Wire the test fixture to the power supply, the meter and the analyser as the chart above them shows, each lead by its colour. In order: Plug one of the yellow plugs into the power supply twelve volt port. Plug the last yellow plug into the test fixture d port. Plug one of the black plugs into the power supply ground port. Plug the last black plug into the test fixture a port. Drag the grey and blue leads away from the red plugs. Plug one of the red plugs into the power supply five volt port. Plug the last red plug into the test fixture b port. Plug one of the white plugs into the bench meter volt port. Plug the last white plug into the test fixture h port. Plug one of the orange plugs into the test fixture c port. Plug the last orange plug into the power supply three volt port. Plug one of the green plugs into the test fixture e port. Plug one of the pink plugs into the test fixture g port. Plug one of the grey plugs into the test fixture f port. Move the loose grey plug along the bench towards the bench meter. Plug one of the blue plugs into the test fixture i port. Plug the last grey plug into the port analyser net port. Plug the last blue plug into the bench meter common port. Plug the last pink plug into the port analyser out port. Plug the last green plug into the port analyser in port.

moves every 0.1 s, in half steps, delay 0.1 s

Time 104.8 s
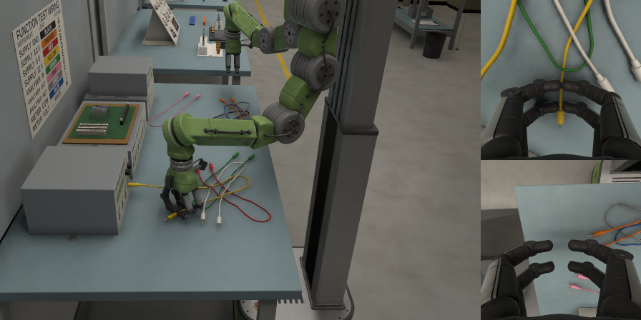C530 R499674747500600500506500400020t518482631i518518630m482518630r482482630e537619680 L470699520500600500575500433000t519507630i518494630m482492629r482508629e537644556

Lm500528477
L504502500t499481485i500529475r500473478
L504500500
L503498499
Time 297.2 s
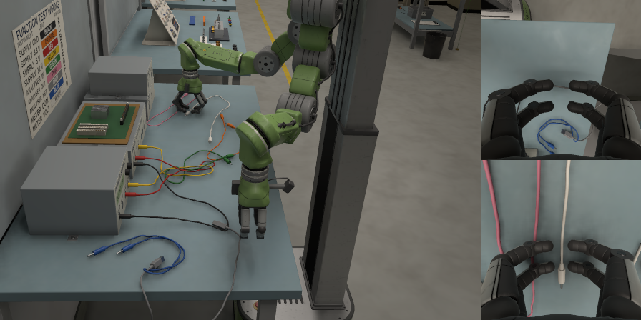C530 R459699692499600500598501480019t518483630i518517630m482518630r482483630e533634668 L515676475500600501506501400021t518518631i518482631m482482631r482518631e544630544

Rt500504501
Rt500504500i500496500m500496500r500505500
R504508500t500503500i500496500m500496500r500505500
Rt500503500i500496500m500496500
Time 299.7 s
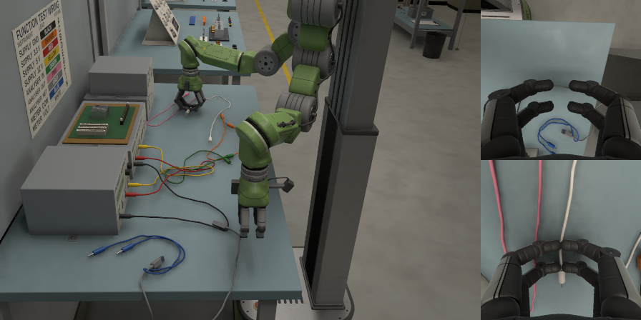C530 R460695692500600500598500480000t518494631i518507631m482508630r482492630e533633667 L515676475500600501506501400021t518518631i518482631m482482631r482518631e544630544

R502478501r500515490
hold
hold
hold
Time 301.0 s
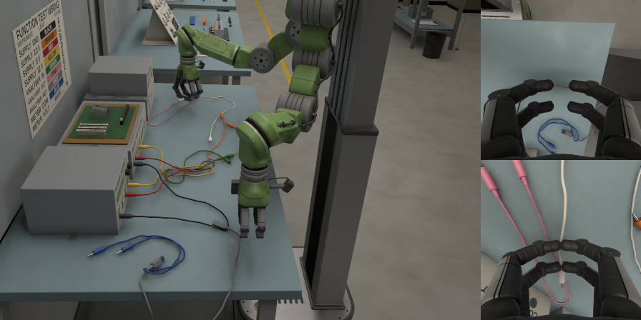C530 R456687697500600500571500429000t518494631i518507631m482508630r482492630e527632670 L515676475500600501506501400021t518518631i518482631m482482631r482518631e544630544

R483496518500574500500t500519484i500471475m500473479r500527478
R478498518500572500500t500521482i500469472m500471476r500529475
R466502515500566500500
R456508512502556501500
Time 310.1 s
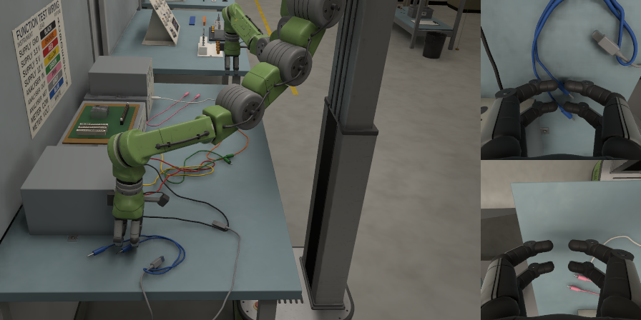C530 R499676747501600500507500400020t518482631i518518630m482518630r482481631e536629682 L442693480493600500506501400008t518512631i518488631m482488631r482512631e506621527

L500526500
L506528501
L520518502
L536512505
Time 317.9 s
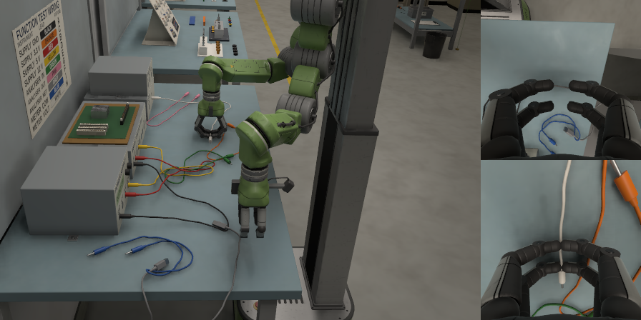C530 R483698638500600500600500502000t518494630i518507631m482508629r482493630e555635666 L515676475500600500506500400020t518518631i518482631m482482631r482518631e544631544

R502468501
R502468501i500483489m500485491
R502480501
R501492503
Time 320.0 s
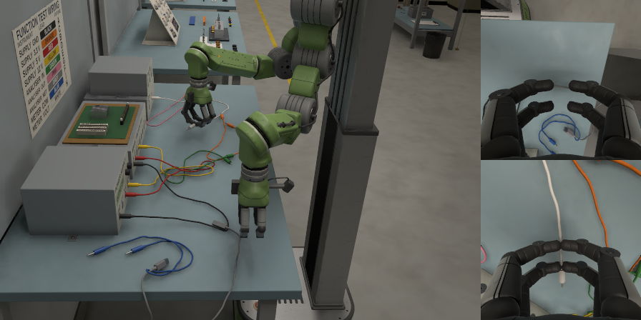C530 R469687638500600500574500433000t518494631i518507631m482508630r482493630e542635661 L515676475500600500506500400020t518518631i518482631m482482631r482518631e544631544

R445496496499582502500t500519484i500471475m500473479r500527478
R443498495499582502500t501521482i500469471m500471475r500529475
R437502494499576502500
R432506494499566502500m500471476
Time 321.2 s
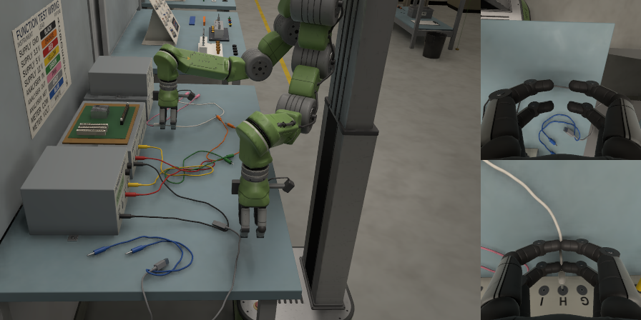C530 R446689635498600500506500400000t519494631i518507631m482508630r482493630e521635656 L515676475500600500506500400020t518518631i518482631m482482631r482518631e544631544

Rt500510493i500484489m500486491r500514491
Rt500508495i500487492m500490494r500511494
Rt500505497i500491495m500494497r500507497
Rt500504497i500492496m500495497r500506497
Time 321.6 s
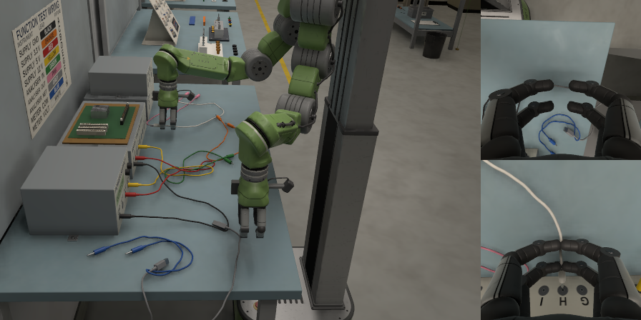C530 R446689635498600500506500400000t519494632i518507632m482509631r482493631e521635656 L515676475500600500506500400020t518518631i518482631m482482631r482518631e544631544

Rt500505496m500494496
Rt500506496i500490494m500492496r500507496
Rm500491495r500508495
Rt500507495i500489493r500509494
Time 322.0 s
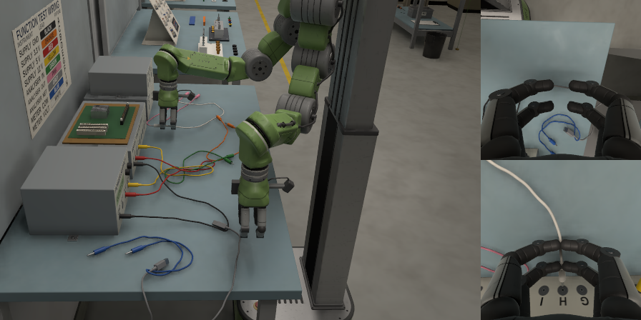C530 R446689635498600500506500400000t519493632i518507632m482509631r482493631e521635656 L515676475500600500506500400020t518518631i518482631m482482631r482518631e544631544

Rt500508495i500488492m500490494r500510494
Ri500487492m500489494
R497500501t500509494i500486491m500488493r500511493
R486502501r500512492
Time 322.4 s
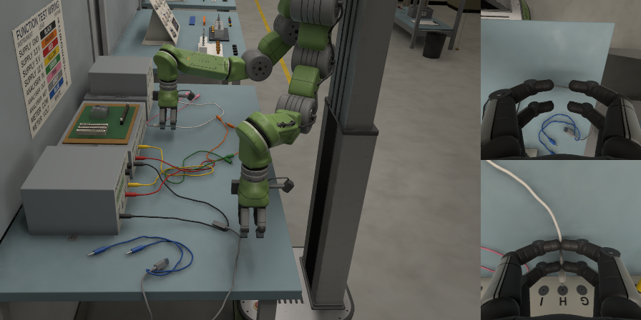C530 R445690635498600500506500400000t519493632i518507632m482509631r482493631e521635656 L515676475500600500506500400020t518518631i518482631m482482631r482518631e544631544

R477504500t500510493i500485490m500487492r500513492
R477506500i500484489m500486491r500513491
R482504499r500514491
R488500500t500511492i500483488m500485490r500515490
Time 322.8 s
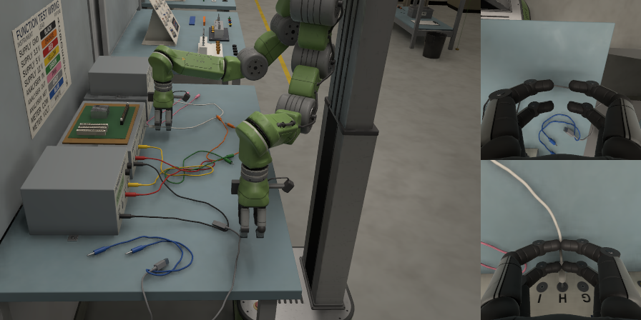C530 R441691635499600500506500400000t519493632i518507632m482509631r482493631e516634655 L515676475500600500506500400020t518518631i518482631m482482631r482518631e544631544

R492496502i500482488m500484490
R496496502499498502500t500512491i500481487m500483489r500516489
Rt500513491i500481486r500517488
Ri500480486m500482488r500518488
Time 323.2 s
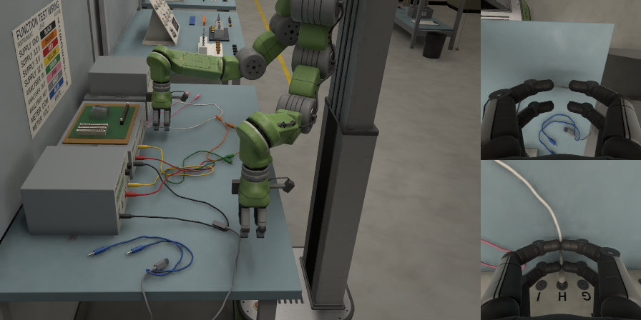C530 R440691635498600500507500400000t519494632i518507632m482509631r482493631e515633655 L515676475500600500506500400020t518518631i518482631m482482631r482518631e544631544

Rt500513490i500479485m500481487r500519487
R492496502500500500500t500514489i500479484r500519486
R486494501501500498500i500478483m500480486r500520485
R477492500499500497500t500515489i500477483
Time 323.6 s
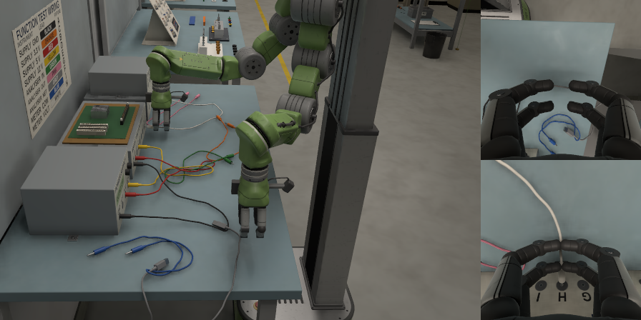C530 R439691635499600500507500400000t519494631i518507632m482509631r482493631e514633654 L515676475500600500506500400020t518518631i518482631m482482631r482518631e544631544

R475492499499500497500t500515488i500477482m500479485r500521484
R477492500501500498500
R478492501t500513491i500480486m500482488r500518488
R483492502t500510493i500484489m500486491r500514491
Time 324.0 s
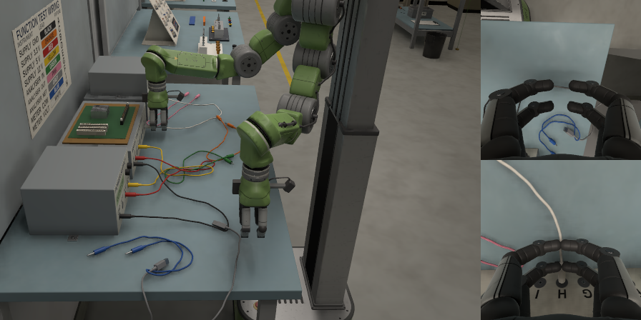C530 R438691635502600500507500400000t519494631i518507632m482508631r482493631e510631654 L516676475499600500506500400020t518518631i518482631m482482631r482518631e544631544

R489494503t500508495i500488492m500490494r500510494
R492494502t500505497i500492495m500494497r500506497
R492496502499500502500t500505496
Rt500506496i500490494m500492496r500508496
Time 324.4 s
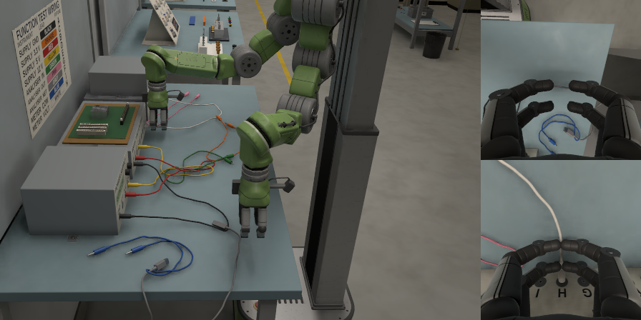C530 R438691635502600500507500400000t519493632i518507632m482509631r482492631e511632654 L515676475500600500506500400020t518518631i518482631m482482631r482518631e544631544

Rt500507495i500489493m500492495r500509495
Ri500488493m500491495
R487494502501500498500t500508495i500488492m500490494r500510494
R478490501500500496500t500508494i500487491m500489493r500511493
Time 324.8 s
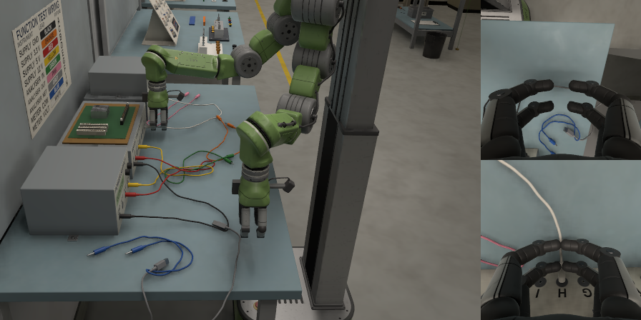C530 R438690635502600500507500400000t519493632i518507632m482509631r482492631e511631654 L515676475500600500506500400020t518518631i518482631m482482631r482518631e544631544

R475488499500500496500t500509494i500486491m500488493r500512493
R476486502i500485490r500513492
R483488502500500500500t500510493m500487492
Ri500484489m500486491r500514491
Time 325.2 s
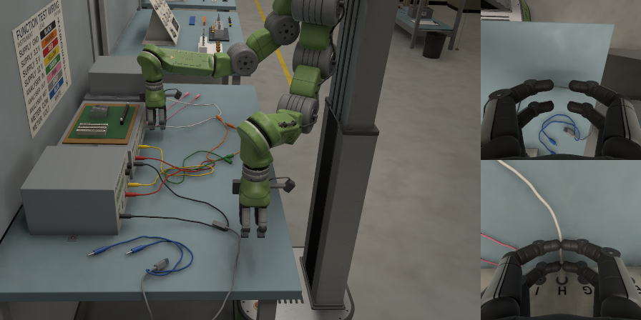C530 R437690635506600500507500400000t519494632i518507632m482509631r482493631e508630653 L515676475500600500506500400020t518518631i518482631m482482631r482518631e544631544

R483492502t500511492i500483488m500485490r500515490
R483496502i500482488m500484489r500515489
R483498502t500512491i500482487r500516489
Ri500481486m500483488r500517488
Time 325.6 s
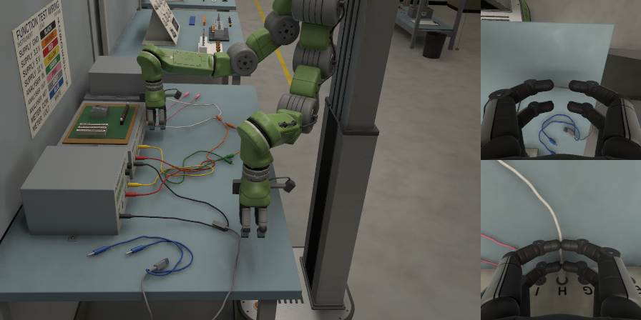C530 R437690635506600500506500400000t519494632i518507632m482509631r482493631e507630653 L516676475499600500506500400020t518518631i518482631m482482631r482518631e544631544

Rt500513491i500480486m500482488
R483492502t500513490i500480485r500518487
Ri500479485m500481487r500519487
Rt500514489i500478484m500480486r500519486
R487492502i500478483r500520485
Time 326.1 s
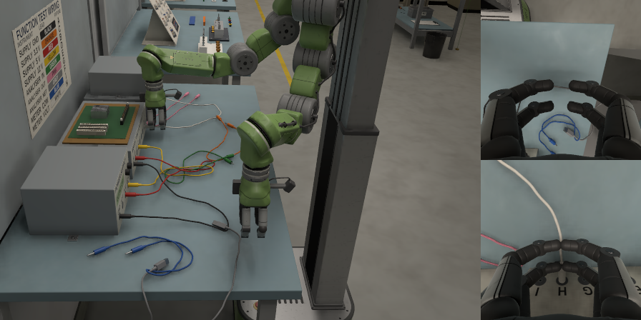C530 R437690635506600500506500400000t519494631i518507632m482509631r482493631e507630653 L516676475499600500506500400020t518518631i518482631m482482631r482518631e544631544

R496492502t500515489i500477483m500479485r500521485
R501492503t500515488i500476482m500478484r500521484
Rt500516488i500476481m500477483r500522483
Rt500516487i500475480r500523482
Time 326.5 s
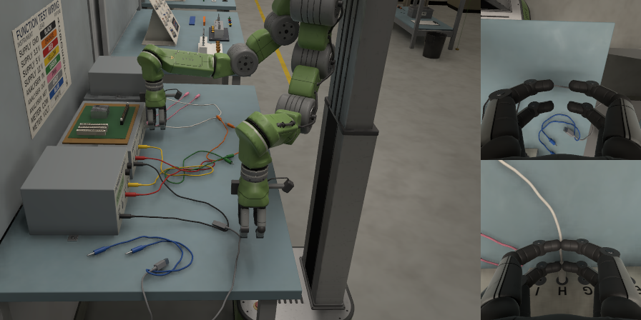C530 R437690635506600500507500400000t519494631i518507632m482509631r482493631e509630653 L515676475500600500506500400020t518518631i518482631m482482631r482518631e544631544

Rt500517487m500476482
Rt500517486i500474479m500475481r500524481
Rt500515488i500477481m500478483r500521483
R502494501t500504493i500489490m500489491r500509491
R508486502t500492498i500505497m500504498r500495498
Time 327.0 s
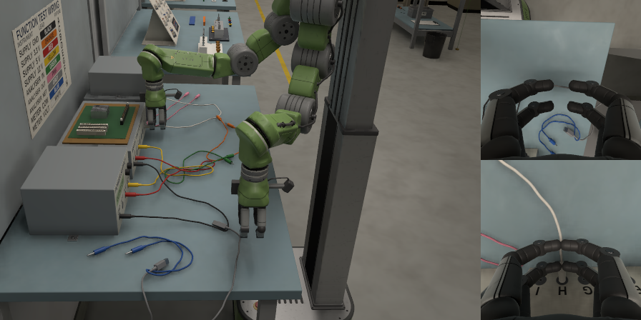C530 R437690635505600500507500400000t519494631i518507632m482509631r482493631e509630653 L515676475500600500506500400020t518518631i518482631m482482631r482518631e544631544

R519470504t500488500i500511499m500509500r500489500
R543458509500500504500t500488501i500513501m500510500r500489500
R577462514500500507500t500494501i500509502m500507501r500492501
R587464538499500506500
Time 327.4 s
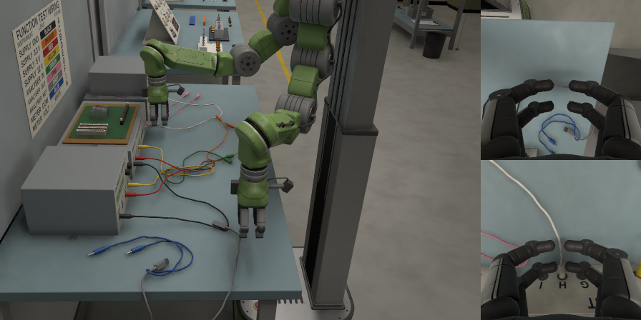C530 R440685635504600500507500400016t519483630i518515630m482515630r482485630e513631654 L515676475500600500506500400020t518518631i518482631m482482631r482518631e544631544

R570464575500500504500
R548470606
R535482619
R531494626
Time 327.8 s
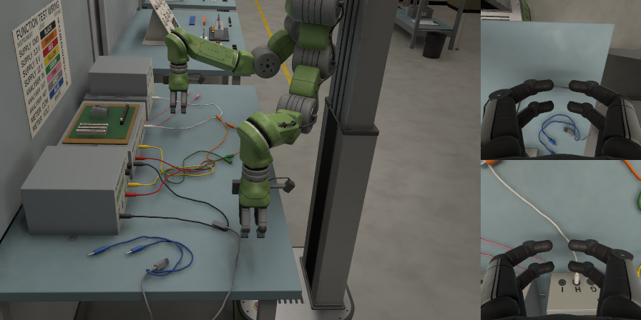C530 R455677652499600500507500400021t519482630i518518631m482518631r482482630e531633662 L515676475500600500506500400020t518518631i518482631m482482631r482518631e544631544

R531500626
R533500627
R534500626
R534500626
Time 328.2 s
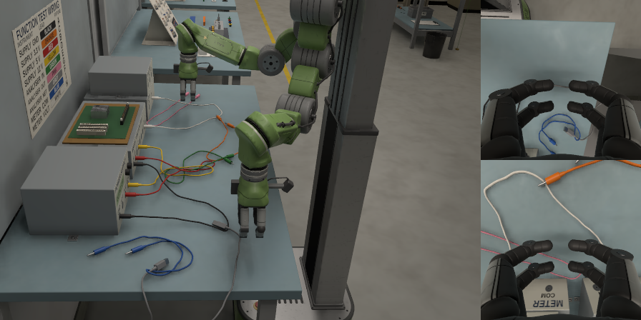C530 R461676677499600499507499400021t519482630i518518631m482518631r482482630e536632665 L515676475500600500506500400020t518518631i518482631m482482631r482518631e544631544

R533502627
R537502625
R545502623
R557502618
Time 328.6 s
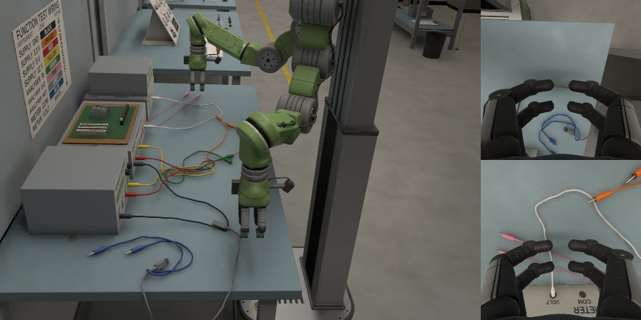C530 R467676699500600499507499400021t519482630i518518631m482518631r482482630e535631668 L515676475500600500506500400020t518518631i518482631m482482631r482518631e544631544

R566500614
R575502607
R578502605
R580502601
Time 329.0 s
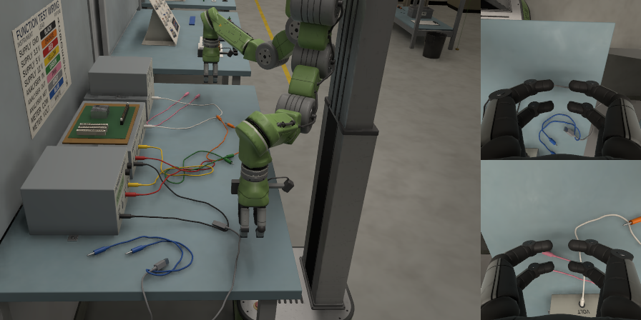C530 R482676725499600499507500400021t519482630i518518631m482518631r482482630e536629674 L515676475500600500506500400020t518518631i518482631m482482631r482518631e544631544

R577500599
R566500586
R550502566
R533502539501498498500 L493500508
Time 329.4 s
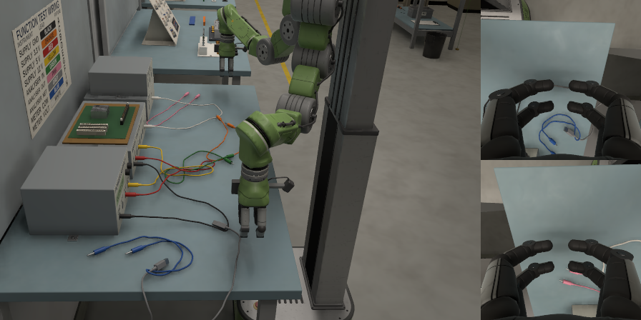C530 R496676744499600500507500400021t519482630i518518631m482518631r482482630e536628681 L515676475500600500506500400020t518518631i518482631m482482631r482518631e544631544

R516500516 L480504523501502498500
L462512547501506498500
R502500501 L439516571500508496500
L443516567
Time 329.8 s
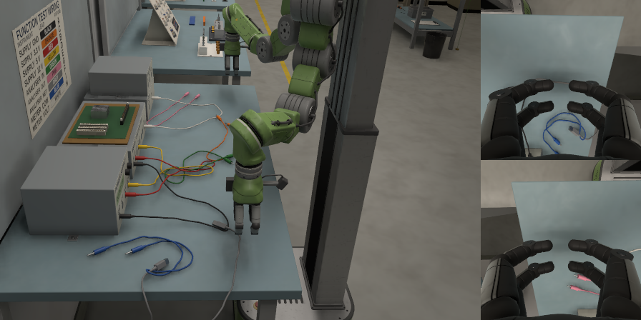C530 R499676747500600500508500400021t519482630i518518631m482518631r482482630e536628682 L509678482501600500503500400020t518518631i518482631m482482631r482518631e544632549

L469506538
hold
hold
hold
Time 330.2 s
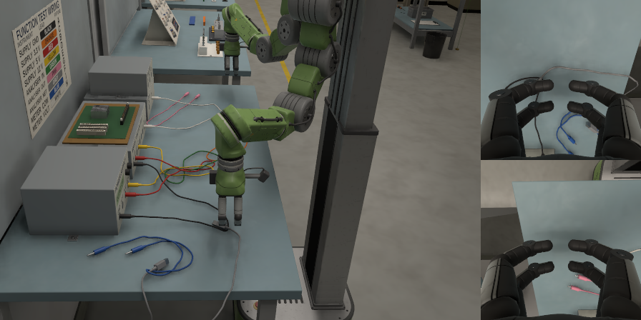C530 R498677748500600500507500400021t519482630i518518631m482518631r482482630e536628682 L503679489503600500502500400020t518518631i518482631m482482631r482518631e544633551

L504500498500502500500
hold
R501498498
hold
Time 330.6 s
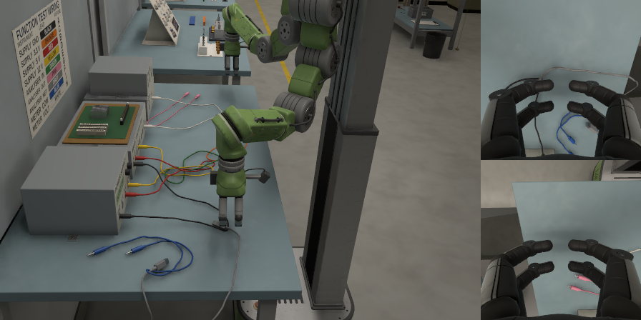C530 R499677747500600500507500400021t519482630i518518631m482518631r482482630e536628682 L503679489503600500501500400020t518518631i518482631m482482631r482518631e544633551

hold
hold
L466508538501504498500
L432516579500506496500
